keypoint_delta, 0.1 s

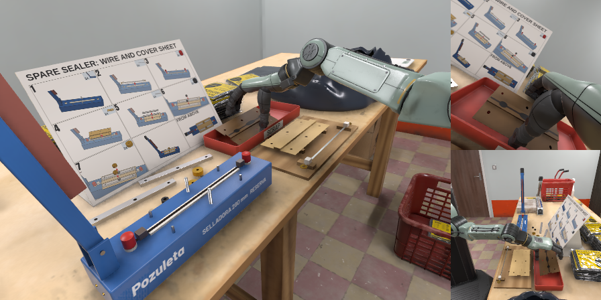R 36 311 752, -32 94 10, -72 -31 62, 106, tips 19 -7 149, 27 118 150, 5 118 150, -16 118 145. Base. Camera 352, -4 48 88, 100 9 0

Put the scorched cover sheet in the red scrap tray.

R500496500496499503503501497t500502499i500500500m500500500r500500500 B500500500
